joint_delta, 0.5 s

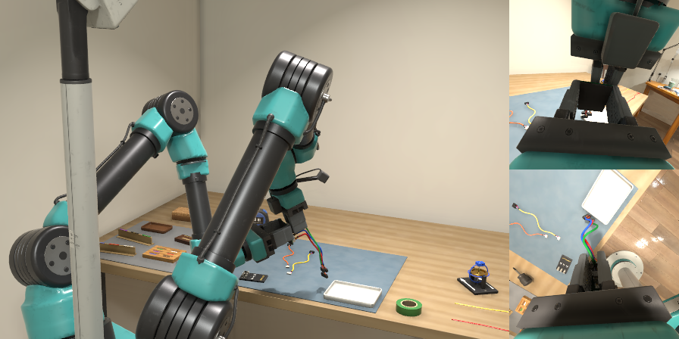R joints -24 37 100 131 -49 82, 572 -13 194, 32 -16 -93, -44 -90 0, 14. L joints -3 52 133 153 102 -21, 548 13 180, 86 -42 30, -44 -90 0, 44. Camera -665 -972 739, 72 64 -25, 67 -74 1

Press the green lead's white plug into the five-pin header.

R501500500513500490486 L495500492507497504490
